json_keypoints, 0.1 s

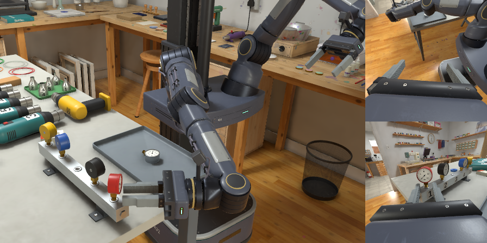R 517 -669 70, -53 -85 1, -85 53 0, 31. L 463 64 215, -14 -74 -66, -96 27 -11, 110. Camera 1061 -972 545, -70 56 -44, 61 79 5
{"right": {"points": [580.9, -567.2, 69.8, 538.2, -682.2, 70.4, 495.5, -655.2, 70.4]}, "left": {"points": [479.6, 153.3, 294.1, 400.9, 82.3, 208.1, 525.2, 46.7, 222.1]}}

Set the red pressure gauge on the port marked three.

{"right": {"points": [580.5, -567.5, 69.9, 538.4, -682.7, 70.6, 495.5, -655.9, 70.5]}, "left": {"points": [479.2, 153.1, 294.2, 400.6, 82.1, 208.2, 524.8, 46.4, 222.4]}}
